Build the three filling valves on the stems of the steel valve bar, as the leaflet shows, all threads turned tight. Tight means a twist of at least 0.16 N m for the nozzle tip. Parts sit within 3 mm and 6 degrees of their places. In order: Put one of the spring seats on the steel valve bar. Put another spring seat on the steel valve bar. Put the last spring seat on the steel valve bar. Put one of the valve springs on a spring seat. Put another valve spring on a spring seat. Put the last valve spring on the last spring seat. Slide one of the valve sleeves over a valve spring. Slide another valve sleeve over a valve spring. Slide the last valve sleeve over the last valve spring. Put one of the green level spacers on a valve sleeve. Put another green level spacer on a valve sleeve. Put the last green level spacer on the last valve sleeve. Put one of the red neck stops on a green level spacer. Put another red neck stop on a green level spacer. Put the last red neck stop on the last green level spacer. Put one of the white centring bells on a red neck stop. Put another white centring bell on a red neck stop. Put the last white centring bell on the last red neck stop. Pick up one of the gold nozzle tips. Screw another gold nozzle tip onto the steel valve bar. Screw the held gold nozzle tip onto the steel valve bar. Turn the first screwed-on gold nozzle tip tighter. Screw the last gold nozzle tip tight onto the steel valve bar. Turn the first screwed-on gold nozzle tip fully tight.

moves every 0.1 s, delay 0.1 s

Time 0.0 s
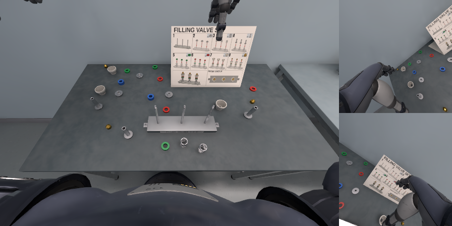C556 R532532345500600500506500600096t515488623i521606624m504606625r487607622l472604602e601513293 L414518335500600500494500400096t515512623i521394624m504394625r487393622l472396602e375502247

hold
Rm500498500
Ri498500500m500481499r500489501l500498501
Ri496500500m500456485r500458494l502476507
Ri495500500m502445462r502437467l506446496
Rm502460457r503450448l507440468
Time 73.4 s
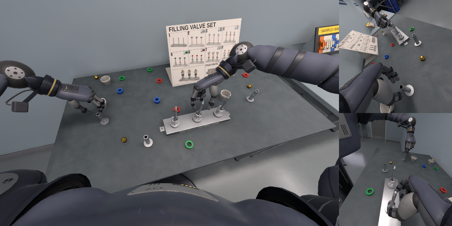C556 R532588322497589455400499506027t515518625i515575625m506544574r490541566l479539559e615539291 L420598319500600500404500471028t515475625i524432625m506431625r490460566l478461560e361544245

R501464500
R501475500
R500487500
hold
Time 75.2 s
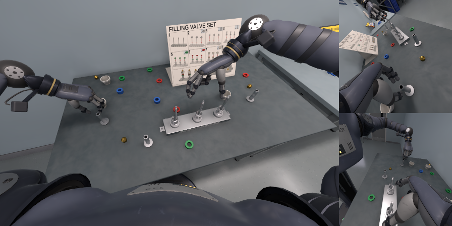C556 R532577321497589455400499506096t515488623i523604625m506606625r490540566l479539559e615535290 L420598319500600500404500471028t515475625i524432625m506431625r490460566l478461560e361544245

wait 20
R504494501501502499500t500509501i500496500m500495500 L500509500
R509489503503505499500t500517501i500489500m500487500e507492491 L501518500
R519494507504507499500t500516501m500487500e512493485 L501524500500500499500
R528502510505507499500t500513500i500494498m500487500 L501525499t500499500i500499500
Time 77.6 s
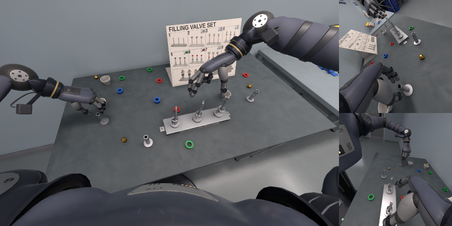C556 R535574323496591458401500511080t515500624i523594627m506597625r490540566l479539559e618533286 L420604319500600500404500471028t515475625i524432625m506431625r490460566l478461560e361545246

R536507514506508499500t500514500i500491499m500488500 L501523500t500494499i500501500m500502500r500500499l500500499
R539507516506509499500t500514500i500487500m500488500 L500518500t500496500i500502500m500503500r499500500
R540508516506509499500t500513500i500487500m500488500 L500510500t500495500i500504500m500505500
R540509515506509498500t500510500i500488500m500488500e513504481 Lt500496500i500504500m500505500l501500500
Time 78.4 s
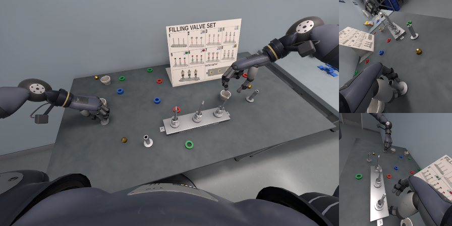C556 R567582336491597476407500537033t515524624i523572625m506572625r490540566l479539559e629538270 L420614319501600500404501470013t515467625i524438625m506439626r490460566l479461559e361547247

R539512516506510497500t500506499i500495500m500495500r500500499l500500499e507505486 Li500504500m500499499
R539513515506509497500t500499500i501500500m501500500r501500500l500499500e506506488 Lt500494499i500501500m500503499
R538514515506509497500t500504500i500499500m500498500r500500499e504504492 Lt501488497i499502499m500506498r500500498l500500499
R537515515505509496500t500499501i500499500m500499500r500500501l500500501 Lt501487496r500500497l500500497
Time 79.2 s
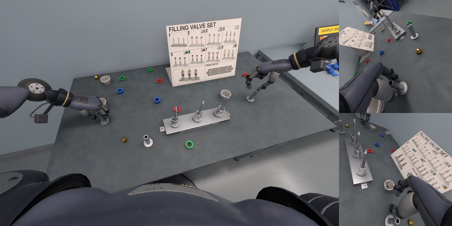C556 R599593350495600493420500560023t515529624i524567625m506567625r490540565l478539559e633542263 L420613319501600500404501470010t516465625i523440625m506440626r491460563l479461556e361547247

R526512510504507496500i500502501m500502501 L526475500500504500500r499500497l500500498
R518508507503505497500 L539473500500504500500t500489497i500504498m500507497l500500498
R510505504 L544472500500504500500t501488496i499505498r500499497l500500498
L545473501500504500500t501487496m500508496l500499498
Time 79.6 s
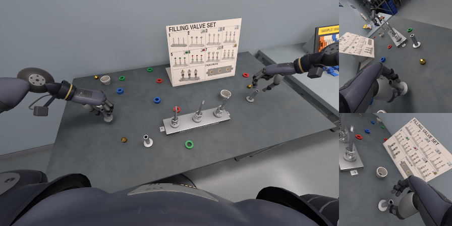C556 R611598355500600499427501568027t515526624i524568626m506568625r490540566l479539560e633544263 L430603319501600500403500475010t515465625i523440625m506440626r490460559l479460554e362551252

L545474501500504500500r500499498e512520539
L545473500500504500500r499499499l500499499
L545473500500504500500
L545474500500504500500
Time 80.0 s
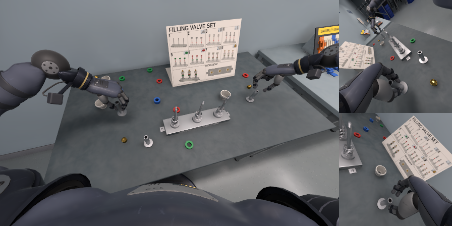C556 R611600355500600499427501568027t515526624i524568626m506568626r490540566l479539560e633544263 L453591320500600500402500482010t515465624i523440625m506440625r490459557l479459551e370562274

L545473500500504499500t500487496r500499499l500499499
L546473500500504499500
L546475500501504500500
L546476500501505500500e540491544
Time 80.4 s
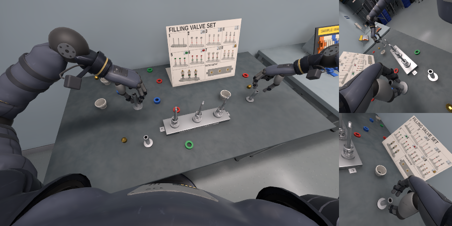C556 R611600355500600499427501568027t515526624i524568626m506568626r490540566l479539560e633544263 L470581320500600499401500487010t515465625i523440625m506440625r490458556l478458551e380564290

L547478500500505499500e540489539
L549481500500504499500
L550486500500504500500
L551490500500504500500
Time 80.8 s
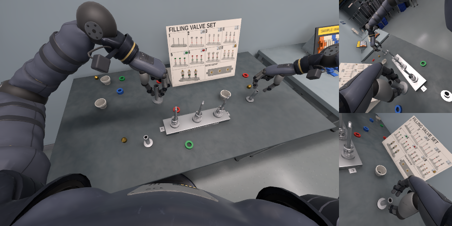C556 R611599355500600499427501568027t515526624i524568626m506568626r490540566l479539560e633544263 L491571320500600500400500494010t515465625i523440625m506440625r490458556l478458551e398560307

L552495500500504499500
L551498500501504499500
L551502500501505499500
L549505500500504499500
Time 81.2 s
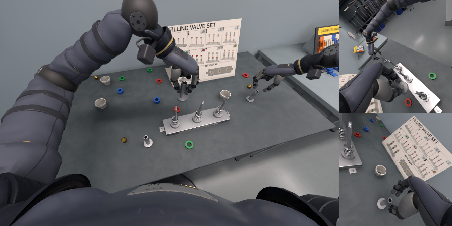C556 R611599355500600499427501568027t515526624i524568626m506568626r490540566l479539560e633544263 L516569320500600500400500501010t515465625i523440625m506440625r490458556l478458551e424557320

L539505500500503499500
L527504500501502499500
L513502500501501499500
L503500500
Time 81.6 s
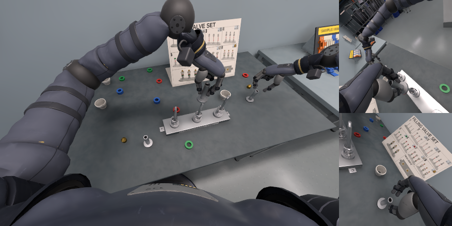C556 R611600355500600499427501568027t515526624i524568626m506568626r490540566l479539560e633544263 L531571320500600500400500506010t515465625i523440625m506440625r490458556l478458551e435557322

R499499500
hold
hold
hold
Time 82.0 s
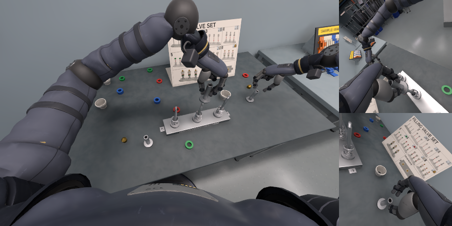C556 R611599355500600499427501568027t515526624i524568626m506568626r490540566l479539560e633544263 L532571320501600500400501506010t515465625i523440625m506440625r490458556l478458551e436557322

L500504501500500501500
L499509502
L499513501
L500515500
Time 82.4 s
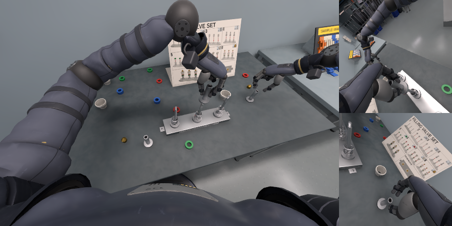C556 R611599355500600499427501568027t515526624i524568626m506568626r490540566l479539560e633544263 L531574321500600500400500506010t515465625i523440625m506440625r490458556l478458551e435558321

L500519500e495509498
L499523500e495509498
L499529499
L500533499
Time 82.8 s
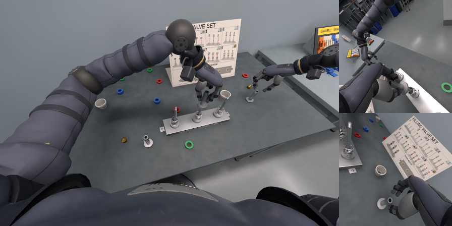C556 R611600355500600499427500568027t515526624i524568626m506568626r490540566l479539560e633544263 L531582321500600500400500506010t515465625i523440625m506440625r490458556l478458551e434562321

L500528500t499488496m500509496r500499500
L499521500t499491497i500503499m500506497
L500511500t500497499i500501500m500502499
Lt500501500i500499500m500499500r500501500
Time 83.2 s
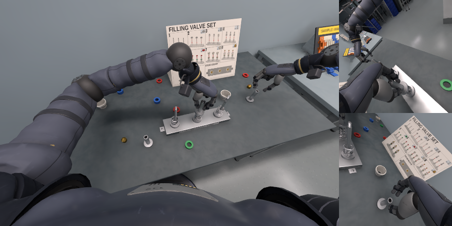C556 R611599355500600499427501568027t515526624i524568626m506568626r490540566l479539560e633544263 L531594321500600500400500506010t515465625i523440625m506440625r490457556l478458551e432569319

Lt500502500i500498500m500498500
Lt500503500i500496500m500497500
Lt500504500i500495500m500496500
Lt500507500i500494500m500494500r500501504l501502502
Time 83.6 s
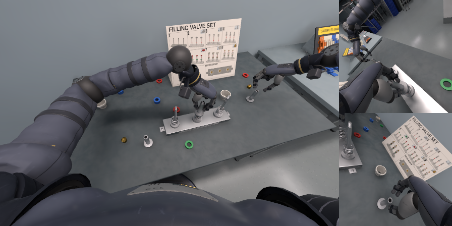C556 R611599355500600499427501568027t515526624i524568626m506568626r490540566l479539560e633544263 L532595321500600500400500506015t515468625i523438625m506438625r490458556l478458550e432569319

Lr500501503l501502505
Lr500501507l500501504
Ll500501506
Lr500500504
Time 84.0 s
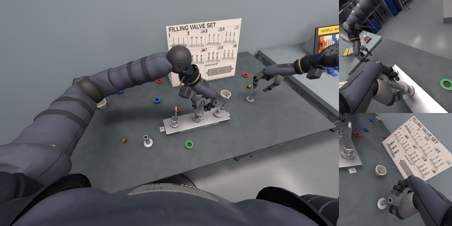C556 R611599355500600499427501568027t515526624i524568626m506568626r490540566l479539560e633544263 L532595321500600500400500506027t515474625i523432625m506432625r490459560l479460554e432569319

Lr500500502
Lr500500502l500500502
hold
hold
L499488500500503500500
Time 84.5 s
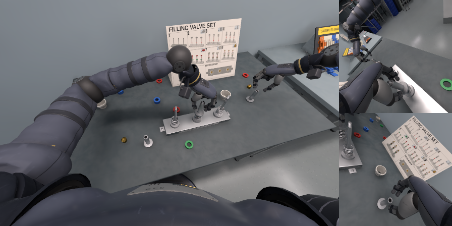C556 R611599355500600499427501568027t515526624i524568626m506568626r490540566l479539560e633544263 L532595321500600500400500506028t515475625i524432625m506432625r490460566l478461560e432569319

L499474500500505500500
L499461500500507500500
L497453498500510500500
L487455493500514500500
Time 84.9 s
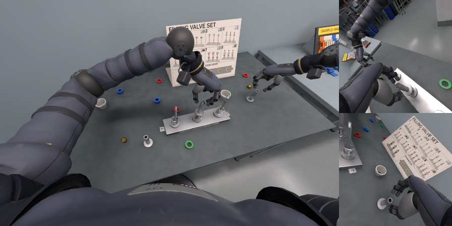C556 R611599355500600499427501568027t515526624i524568626m506568626r490540566l479539560e633544263 L531582321500600500401500514028t515475625i523432625m506432625r490460566l478461560e434564320

L475466487500515500500
L463487483500514500500
L457506480499513500500
L455517478499512500500
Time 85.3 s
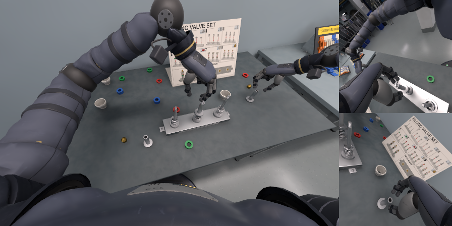C556 R611599355500600499427500568027t515526624i524568626m506568626r490540566l479539560e633544263 L517572314500600500407500537028t515475625i523432625m506432625r490460566l478461560e426561320

L456521478499511501500e461516486
L457524478499510501500
L458526479500510500500
L459527479500511500500
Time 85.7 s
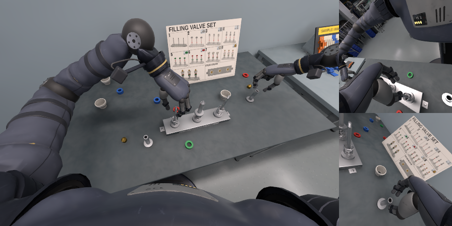C556 R611599355500600499427500568027t515526624i524568626m506568626r490540566l479539560e633544263 L498582304501600501414500552028t515475625i523432625m506432625r490460566l478461560e409568312

L459528479499511501500
L461529481499510501500
L464529482499510501500
L471525485500508500500
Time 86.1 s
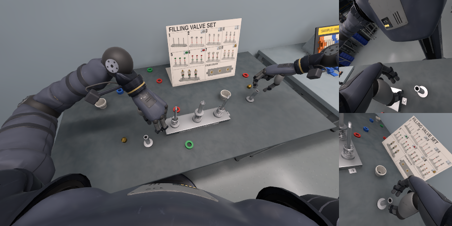C556 R611599355500600499427500568027t515526624i524568626m506568626r490540566l479539560e633544263 L481594296500600500424500564028t515475625i523432625m506432625r490460566l478461560e394575300

L479518489500506500500
L489509495
L497503499
hold
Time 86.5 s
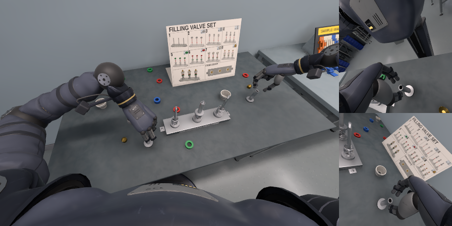C556 R611599355500600499427501568027t515526624i524568626m506568626r490540566l479539560e633544263 L476599293500600500427500568028t515475625i523432625m506432625r490460566l478461560e389577294

hold
L501508500
L501518499
L500524499
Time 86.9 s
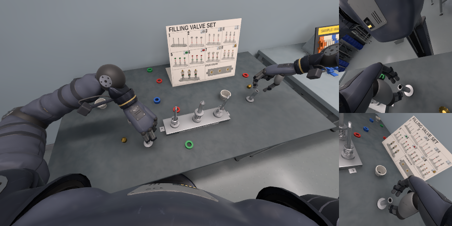C556 R611599355500600499427501568027t515526624i524568626m506568626r490540566l479539560e633544263 L476603293500600500427500569028t515475625i523432625m506432625r490460566l478461560e388579293

L500525500t500498500i500502501m500502500
L500523500t501494499i500501500m500502499l501500499
L500518500t500498500i500501500m500501500l501500500
L500510500
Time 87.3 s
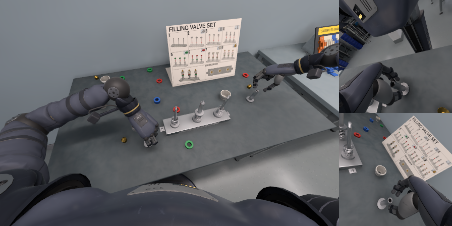C556 R611599355500600499427501568027t515526624i524568626m506568626r490540566l479539560e633544263 L476613293500600500427500568022t515471624i523433625m506434625r490460566l479461559e388583290

hold
hold
Lt500496500i500504500m500504500
Lt500495500i500505500m500505500
Lt500495500i500505500m500505500
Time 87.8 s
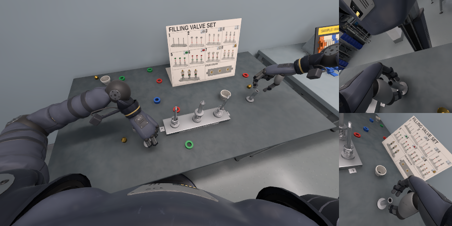C556 R611599355500600499427501568027t515526624i524568626m506568626r490540566l479539560e633544263 L476613293500600500427500568020t515470625i524435625m506435625r490460566l479461560e388583290

Lt500495500i500505500m500505500
Lt500499500i500505500m500505500
L500500499t500498499i500501499m500501499
Lt501493497i499502498m500502498r500500499l500500499
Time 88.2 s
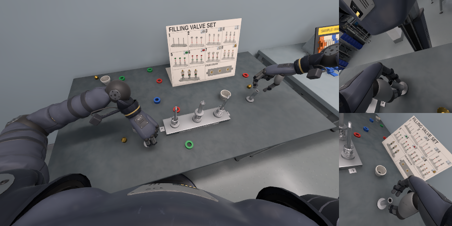C556 R611599355500600499427501568027t515526624i524568626m506568626r490540566l479539560e633544263 L476613293500600500427500568012t515468625i524440626m506441626r490460566l479461560e388583290

Lt501487496i499504498m500503498r500500497l500500497
L500498500t501487496i499505499m500505498
L501490501500497500500i499506499r500500497l501500497
L503479502500493500500t500490497r500500497l501499497
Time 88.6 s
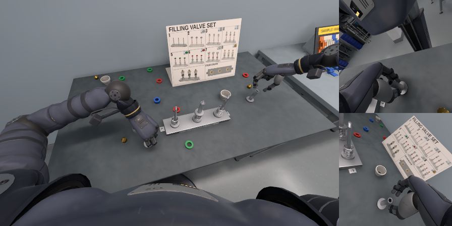C556 R611599355500600499427501568027t515526624i524568626m506568626r490540566l479539560e633544263 L476613293500600500427500568009t516464624i524440625m506440625r490460563l479461557e388582290

L507468505500488500500i499507498
L512460508500485500500r500500497l500500498
L515457510500484500500i499506498l500500498e508480519
L515457511500483500500r500499497l500500498
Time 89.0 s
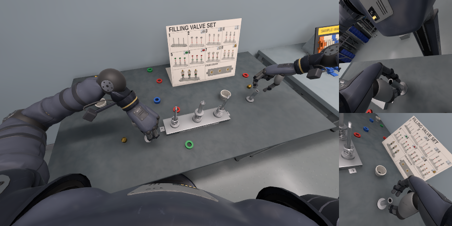C556 R611599355500600499427501568027t515526624i524568626m506568626r490540566l479539560e633544263 L480598296500600500415500553009t515465624i524440625m506440625r491460560l479460554e390576296

L515458510500483500500
L515460510500483500500
L517464512500483500500r499499499l500499499
L519469514500483500500
